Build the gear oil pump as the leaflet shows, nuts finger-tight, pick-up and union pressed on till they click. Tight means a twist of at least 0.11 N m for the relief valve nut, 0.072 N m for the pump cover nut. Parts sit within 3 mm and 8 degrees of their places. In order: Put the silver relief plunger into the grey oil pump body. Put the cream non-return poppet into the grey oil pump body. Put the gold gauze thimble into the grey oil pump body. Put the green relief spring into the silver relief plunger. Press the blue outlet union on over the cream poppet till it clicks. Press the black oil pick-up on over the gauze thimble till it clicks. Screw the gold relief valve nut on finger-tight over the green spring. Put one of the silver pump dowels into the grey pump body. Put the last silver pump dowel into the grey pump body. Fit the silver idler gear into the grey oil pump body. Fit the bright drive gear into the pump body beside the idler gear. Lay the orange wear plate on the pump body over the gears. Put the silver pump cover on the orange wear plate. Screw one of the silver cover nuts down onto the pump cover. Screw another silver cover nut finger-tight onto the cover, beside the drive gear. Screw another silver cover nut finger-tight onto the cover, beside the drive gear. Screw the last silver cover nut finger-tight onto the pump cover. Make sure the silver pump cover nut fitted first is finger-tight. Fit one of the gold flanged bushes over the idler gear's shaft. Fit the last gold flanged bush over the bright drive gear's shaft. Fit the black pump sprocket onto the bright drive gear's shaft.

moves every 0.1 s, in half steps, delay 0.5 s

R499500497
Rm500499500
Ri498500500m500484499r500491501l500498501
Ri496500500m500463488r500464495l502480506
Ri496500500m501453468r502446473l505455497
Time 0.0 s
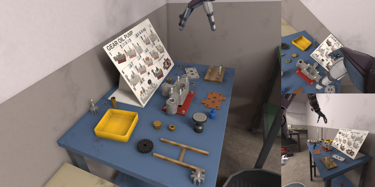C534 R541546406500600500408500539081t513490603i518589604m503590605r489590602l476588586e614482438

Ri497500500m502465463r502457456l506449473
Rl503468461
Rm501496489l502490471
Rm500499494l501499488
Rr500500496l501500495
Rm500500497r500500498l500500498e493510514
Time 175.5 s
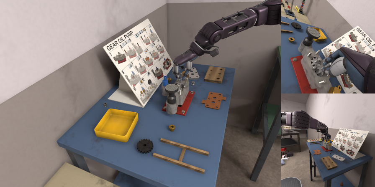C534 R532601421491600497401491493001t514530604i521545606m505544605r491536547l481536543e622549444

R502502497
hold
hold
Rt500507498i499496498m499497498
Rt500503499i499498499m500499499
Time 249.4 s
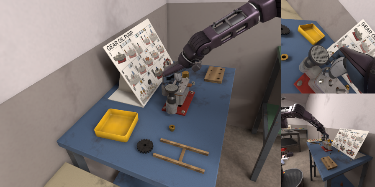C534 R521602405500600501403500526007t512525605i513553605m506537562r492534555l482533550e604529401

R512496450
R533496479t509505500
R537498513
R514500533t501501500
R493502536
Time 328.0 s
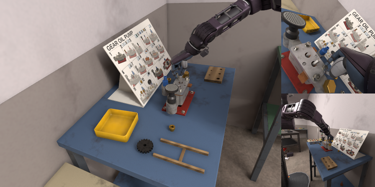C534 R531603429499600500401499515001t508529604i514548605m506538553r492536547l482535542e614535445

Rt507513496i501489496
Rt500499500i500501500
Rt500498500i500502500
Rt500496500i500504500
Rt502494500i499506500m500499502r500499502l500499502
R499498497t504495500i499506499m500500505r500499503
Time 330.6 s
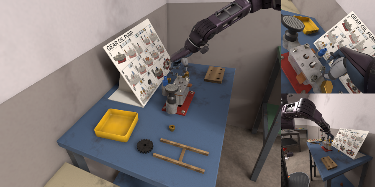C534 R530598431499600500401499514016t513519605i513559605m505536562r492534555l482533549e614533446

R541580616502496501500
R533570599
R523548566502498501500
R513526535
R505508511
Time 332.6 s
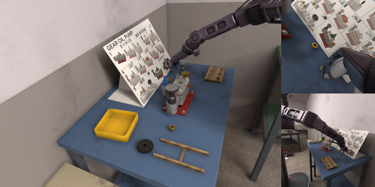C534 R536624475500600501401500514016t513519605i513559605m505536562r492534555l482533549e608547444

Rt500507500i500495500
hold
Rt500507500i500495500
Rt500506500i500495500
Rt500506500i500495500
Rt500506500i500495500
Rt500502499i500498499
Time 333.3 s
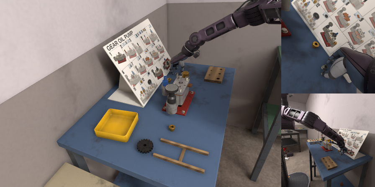C534 R535625475500600501401500514012t513522605i513557605m505536562r492534555l482533549e607547443

Rt501506498i501494498m500500499
R501500498t501510496i502490496m500500497r500500497l500500498
Rl501500498
Ri501491497m500500497
Rm500500497r500500498l501501498
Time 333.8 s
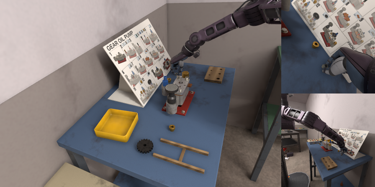C534 R535625475500600501401500514002t513529605i513552606m505536562r492534555l482533549e607547443

Rr500500498l500500498
hold
Rm500500497r499500498l500500498
hold
R499492497r500500498l500501498
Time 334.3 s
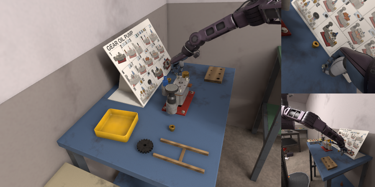C534 R535625476500600501401500514001t513530604i513551605m505536559r492534552l483533548e607548443

R499484497m500500498r500501498
R502466497
R501444498
R501438498m500501499r500501499l500501499
R499452497
R501472496
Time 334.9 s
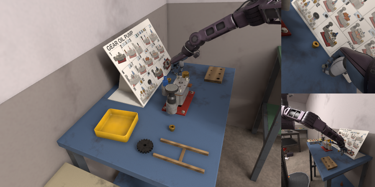C534 R535625475500600501401500514001t513530604i513551605m505537555r492534549l482534544e607547444

hold
hold
hold
B500504500
B500515500
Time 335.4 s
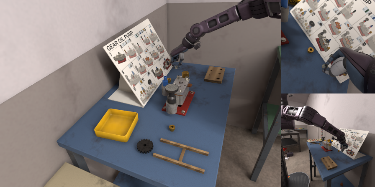C534 R535614476500600501401500514002t513530604i513551605m505537553r492536547l482535543e611541445

B500530500
B500545500
B500553500
B500557500
B500552500
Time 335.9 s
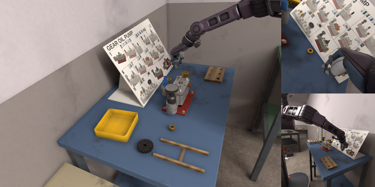C534 R535613475500600501401500514002t513530604i513551605m505538553r492536547l482535543e611541444

B500544500
B500530500
B500516500
hold
hold
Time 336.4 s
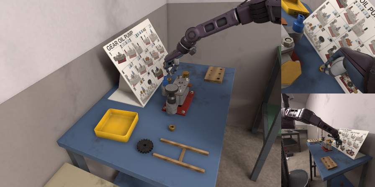C534 R525612453500600501401500514002t513530604i513551605m505538553r492536547l482535543e602540424

hold
hold
hold
R501492496
R501484498
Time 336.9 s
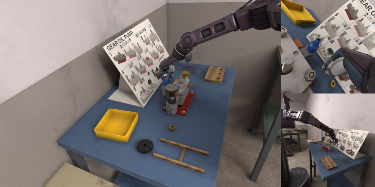C534 R519612441500600501401500514002t513530604i513551605m505538553r492536547l482535543e596541411

R501460498
R502436494500498500500
R501418477500492500500
R502414451500480500500
R512428398500456500500
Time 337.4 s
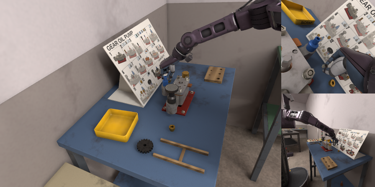C534 R520612441500600501401500514002t513530604i513551605m505538553r492536547l482535543e596540411

R523448352498436499500
R538486348498434499500
R544520376498442499500
R535540418498460499500
R521540454496478499500
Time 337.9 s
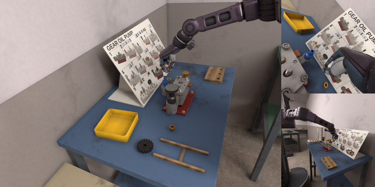C534 R520597437500600501400500508002t513530604i513551605m505538553r492536547l482535543e602535412

R509528479
hold
hold
hold
hold
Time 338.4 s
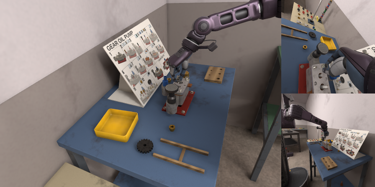C534 R528595407500600502408500461002t513530604i513551605m505538553r492536547l482535543e612534411

R500502500496500502500
R502506501493500503500
R503508499e499496502
R501510498
R499510497
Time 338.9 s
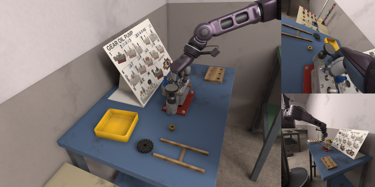C534 R529599405500600500409500458002t513530604i513551605m505538553r492536547l482535543e612535411

R499510497
R499508497
R499506497
R499504497
R499498497
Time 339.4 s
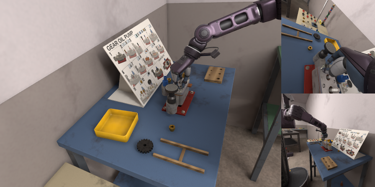C534 R529601405499600497409497458002t513530604i513551605m505538553r492536547l482535543e612535411

hold
hold
hold
hold
hold
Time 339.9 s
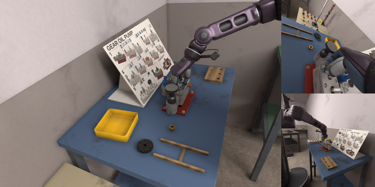C534 R530602405499600497409497458002t513530604i513551605m505538553r492536547l482535543e611535411

R499500497500524500500
R499500497501550498500
R502500497501566498500
R501500496502568501500
R499500497501566503500
R499500497499562502500
R498500499500542500500
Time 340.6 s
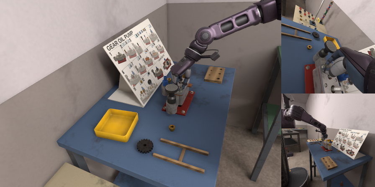C534 R530602405499600497405498468002t512530604i513551605m505538553r492536547l482535543e612535411

hold
hold
hold
R498500499501502498500t501505499i501496499
R496498495503502495500t499500500i500499500
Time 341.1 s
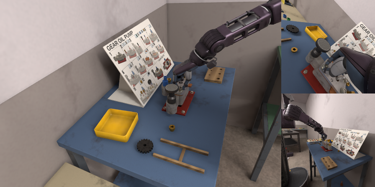C534 R530602405497600498402498522002t512530604i513551605m505538553r492536547l482535543e616535410

R492498480t500498500i500502500
R491498470
R510498485
R529500514t501498500i499500500m500500502r500500501l500500501
R520500539r500500503l500499503
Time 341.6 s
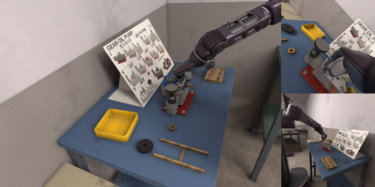C534 R530602405498600499403498526002t512529605i513551605m505538553r492536547l482535543e616535410

R495500547i500498500m500499506r500499503l500499502
R471502522i500494499m500499504l500499502
R459500485i500498500m500500504r500500502
R478500457m500499503r500500502l501498503
R505498448i500502500m500500502
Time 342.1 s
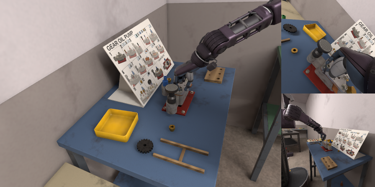C534 R531601404499600500403499526008t512527604i513558606m505537554r492536548l482535543e616535410

R529498471t508503500m500500502r500500502
R536498507t507505500i500501500l500500501
R521500538t502502500m500500501r500500502l500500501
R495502547l500500501
R471502522t499499500i500494499l500500501
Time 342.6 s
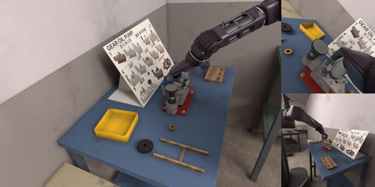C534 R527602405500600500403500526009t505522604i513552605m506536560r492535552l482533547e612536411

R459498485m500500501r500499501e456496509
R478498457i500499500
R504496450
R529498471t508504500i500503501r500500501
R538498508t506505499i500501500
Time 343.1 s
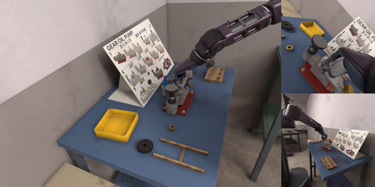C534 R530602409499600500403500526006t513526605i513554606m506536562r492535554l482532549e617536410

R521502538t501502500l500500501
R495502547
R471502522i500494499
R459498485i500498500
R478498457
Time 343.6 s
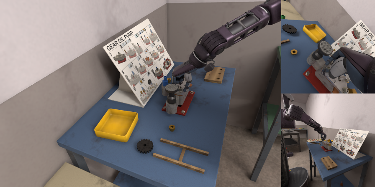C534 R530602402499600500403499526007t513525605i513553606m506536562r492534555l482532549e614535410

R505498448i499502500
R529500471t508504499
R536498507t507505499i500501500
R521500538t502501499
R495502547t499499500
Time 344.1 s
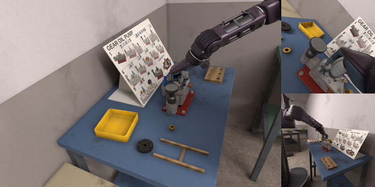C534 R527602407500600500404500526007t509523605i513549605m506536562r492534556l482532550e613535411

R473502523
R459498485
R478498457
R505498448t501501500
R529500471t508504500
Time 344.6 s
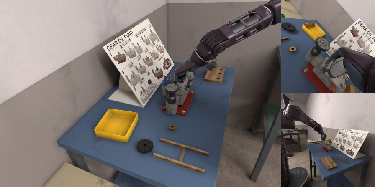C534 R531602406500600500403500526007t514526604i513556606m506536562r492534556l482532550e617535410

R538500508t506505500
R521500538t502502500
R495502547t499500500
R472502524i500494499
R459498485
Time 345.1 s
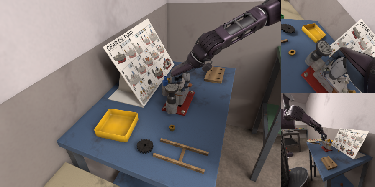C534 R528602402499600500403499526008t510523605i513552605m506536562r492534556l482532550e613536411

R477498456i500499500
R505498448t501501500i499503500
R529498471t508503500
R537498505t508506500i500501500
R521500530t502502500
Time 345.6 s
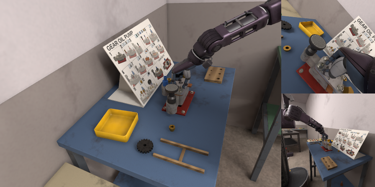C534 R528602408499600500403500526006t512526604i513553605m506536562r492534556l482532550e615536410

R496502538
R488502528t499499500i500494499
hold
R497498498i500499500
hold
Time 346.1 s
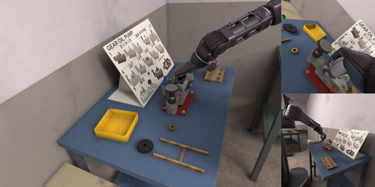C534 R531602403499600500403499526008t514526605i513557606m506536562r492534556l482532550e616536410

Ri500501500
R490500493
R474498485e470494506
R474496471
R491496456
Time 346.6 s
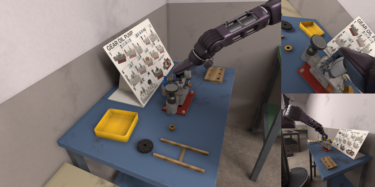C534 R530602408500600500403500526006t513525605i513552605m506536562r492534556l482532550e616536410

R517498461500500500500t505506499
R535498490t506508499
R533500527t502503499
R508502546t499500500
R481502540t499499500
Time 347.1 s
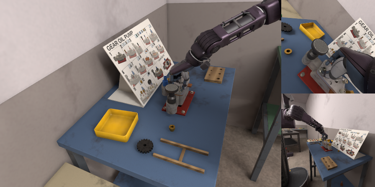C534 R527602405500600500403500526012t507519605i513552605m506536562r492534556l482532550e612535411

R462500503i500495499
R468498469i500498500
R493498450
R517498456i499503501
R535498487t509506500
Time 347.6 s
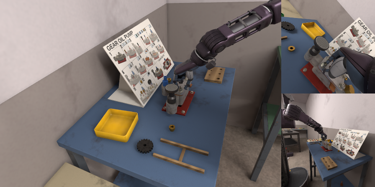C534 R531602407500600500403500526007t513526604i513555606m506536562r492534556l482532550e616535410

R532500524t503503500i500501500
R508502546t500501500
R482502541
R462500506i500495499
R468498469i500498500
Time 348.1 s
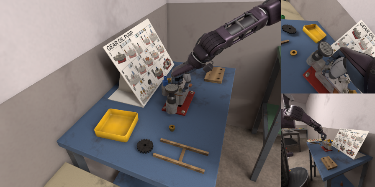C534 R529602401500600500403500526007t512524604i513553605m506536562r492534556l482532550e613536411

R491498448
R517498456t505502500i499503501
R535498487t510505500
R532500524t504503500i500501500
R508502546t500501500
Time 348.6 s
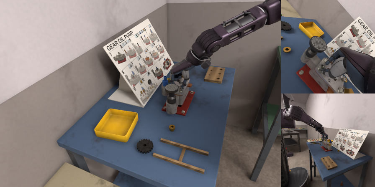C534 R527602407500600500404500526007t508524604i513550605m506536562r492534556l482532550e612536411

R482502541i500497499
R462500506i500495499
R468498469i500499500
R491498448
R517498456t505502500
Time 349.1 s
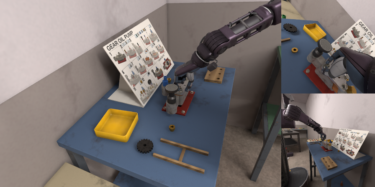C534 R531602404499600500403499526008t514526605i513558607m506536562r492534556l482532550e617536410

R535498487t509505500
R531500525t503502500
R508502546
R481502540t499500500
R462502506i499495499e458498508
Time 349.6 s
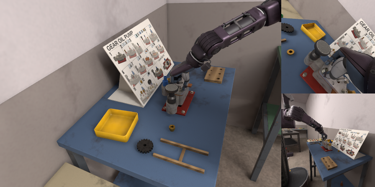C534 R528602403500600500403500526010t508522605i513553606m506536562r492534556l482532550e612536411

R467498471i500499499
R491496448
R517498456
R535498487t508506499
R531500525t503503499
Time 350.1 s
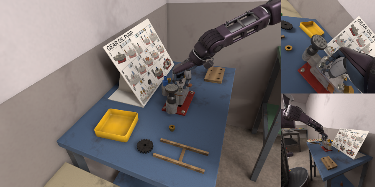C534 R529602408500600500403500526007t513526605i513554606m506536562r492534556l482532550e616536410

R508500546t501501500
R482502538i499497500
R463502505t499499500
R467500471
R491498448
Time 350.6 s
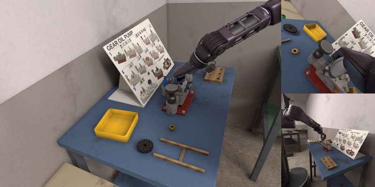C534 R531602402500600500403500526007t513526604i513554605m506536562r492534556l482532550e615536410

R517498456t504503500i499504501
R535498490t508506500
R531500523t503503500i500501500
R506500535t500501500
R490502534t499500500i500496499
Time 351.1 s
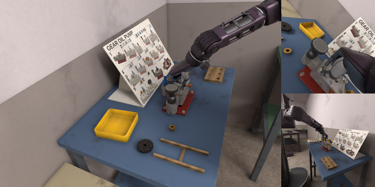C534 R527603406500600500404500526010t506521604i513551605m506536562r492534556l482532550e612536411

R489500517i500495499
hold
Ri500499500
R499498497i500501500
R497500498i500501500
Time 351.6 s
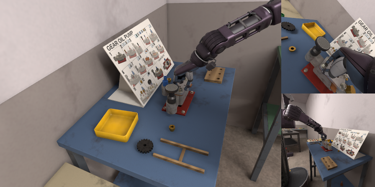C534 R531602406500600500403500526007t513526605i513555606m506536562r492534556l482532550e616536410

R481500492
R468500483
R483500467
R505500456
R528500473t508507499
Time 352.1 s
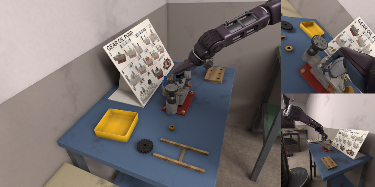C534 R530602408500600500403500526006t513526605i513553605m506536562r492534556l482532550e615536410

R538500508
R521500538t501501500
R495500547
R470500523i500495499
R459500485e458498508
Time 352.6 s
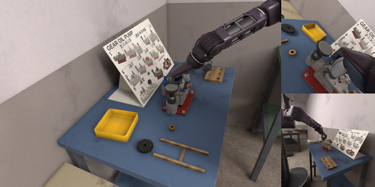C534 R528602402500600500403500526008t511524605i513553605m506536562r492534556l482532550e612536411

R477498456e471496505
R504498447
R527500470i499503501
R539500507t506505499
R523500537t502502500
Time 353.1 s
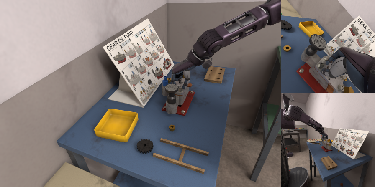C534 R528603408500600500403500526006t513526605i513553605m506536562r492534556l482532550e615536410

R495500547t500501500
R470502523t499499500i500494498
R459500485i500498499
R477498456
R504498447t501501500
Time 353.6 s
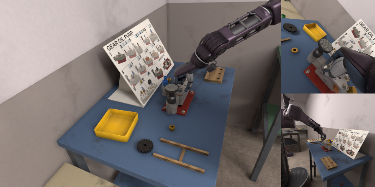C534 R531602403499600500403499526008t513526604i513557606m506536562r492534556l482532550e616535410

R527498470500500500500t508505500
R538498508
R521500538t501502500
R495502547i500499500
R472502524
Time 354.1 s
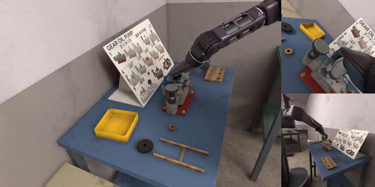C534 R527603404500600500404500526011t506521605i513552605m506536562r492534556l482532550e612536411

R459498485
R477498456t500499500
R504498447
R527498470t508504500
R536498507t506505499
